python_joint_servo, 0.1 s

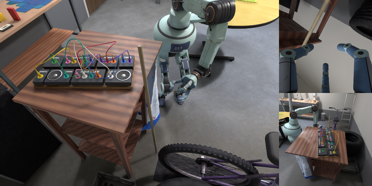R joints -5 61 113 -120 91 94, 479 -170 751, 57 -82 -3, 82 57 1, 69, tips 0 -43 146, 37 21 146, -37 22 146. Torso joints 177. Base. Camera 1029 -449 1478, -63 7 -77, 17 98 -5
arm.servo_j([-0.087, 1.057, 1.977, -2.088, 1.594, 1.643])
arm.gripper.move(0.069)
arm.move_thumb(0.000, -0.043, 0.146)
arm.move_index(0.037, 0.021, 0.146)
arm.move_middle(-0.037, 0.022, 0.146)
torso.move(0.177)
base.move(0.000, 0.000, 0.000)

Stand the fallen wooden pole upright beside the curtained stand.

arm.servo_j([-0.089, 1.066, 1.974, -2.086, 1.595, 1.643])
arm.gripper.move(0.070)
arm.move_index(0.037, 0.022, 0.146)
torso.move(0.198)
